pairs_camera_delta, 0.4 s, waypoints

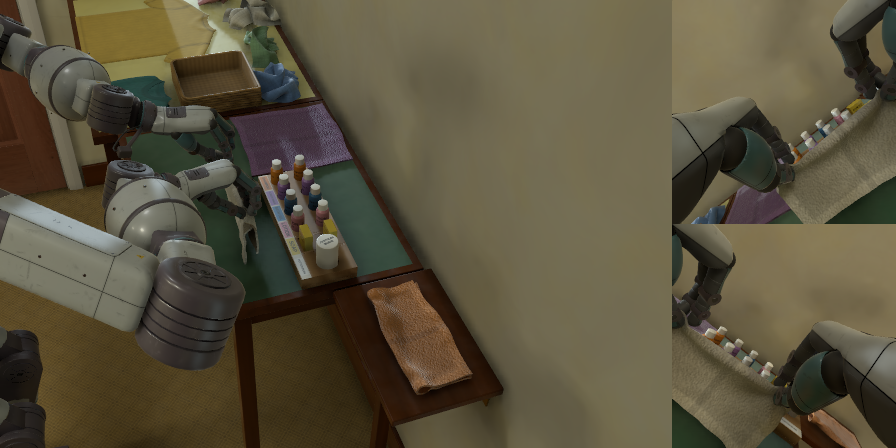R -185 -33 1491, 46 52 72, 77 -64 -3, 0, tips 22 48 154, 30 68 156, 6 68 155. L -246 -149 1617, 45 53 72, -87 45 21, 0, tips 22 -47 154, 30 -68 156, 6 -65 156. Base. Camera 1134, 3 -73 -68

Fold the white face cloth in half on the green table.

R: position x=-23 y=+21 z=+10 rotation rx=-0.5 ry=-0.6 rz=+0.6 thumb thumb_x=+1 thumb_y=+21 thumb_z=-7 index index_x=-1 index_y=-17 index_z=-6 middle middle_x=+0 middle_y=-7 middle_z=-3 | L: position x=-22 y=+20 z=+9 rotation rx=-0.3 ry=-0.6 rz=+0.7 thumb thumb_x=+2 thumb_y=-21 thumb_z=-7 index index_x=-1 index_y=+16 index_z=-6 middle middle_x=+0 middle_y=+8 middle_z=-4 | base forward=+0 left=+0 turn_left=+0.0
